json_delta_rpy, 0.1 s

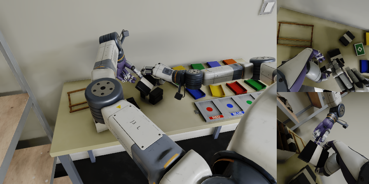R 610 -131 147, 73 7 -68, 58 45 68, 68, tips 15 6 124, 24 89 125, 7 90 125, -10 43 56, -22 42 51. L 635 -73 172, -58 -45 -67, -73 -7 68, 46, tips 15 -16 124, 24 -77 125, 7 -78 125, -10 -40 66, -22 -39 59. Base. Camera 69 378 671, 60 -49 -63, -65 -76 -3

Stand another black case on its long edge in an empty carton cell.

{"right": {"grip": 0.56}, "left": {"position": {"x": -1.9, "y": -1.4, "z": -2.1}, "rotation": {"roll": -0.1, "pitch": -0.2, "yaw": 0.0}, "grip": 0.47, "thumb": {"thumb_x": -0.1, "thumb_y": -3.3, "thumb_z": -0.1}, "index": {"index_x": 0.0, "index_y": 3.1, "index_z": -0.1}, "middle": {"middle_x": 0.0, "middle_y": 3.2, "middle_z": 0.0}}}
